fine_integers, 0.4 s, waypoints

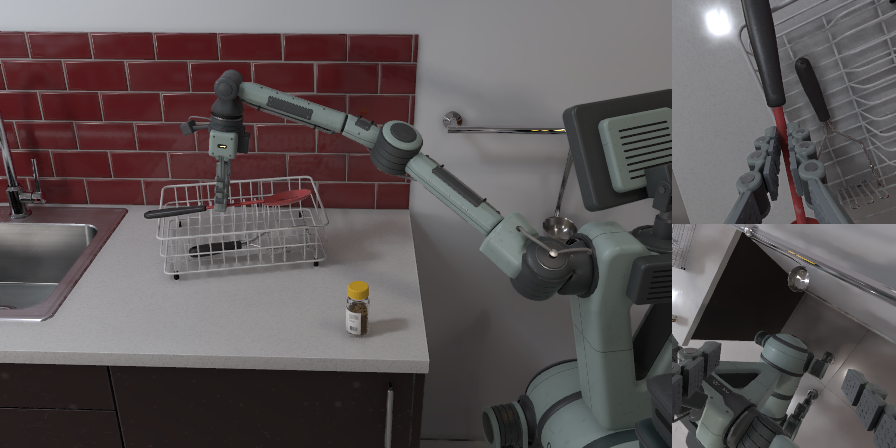R 346 -269 358, 14 52 -84, 17 -85 -50, 116. L 395 775 177, 1 14 -99, 99 -17 -1, 8. Camera -880 730 765, 88 -13 -45, -15 -99 0
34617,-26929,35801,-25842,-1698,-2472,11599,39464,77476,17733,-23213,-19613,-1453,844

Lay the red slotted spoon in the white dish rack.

34617,-26928,35795,-25833,-1698,-2470,11600,45481,71886,17571,-23843,-19945,-540,49
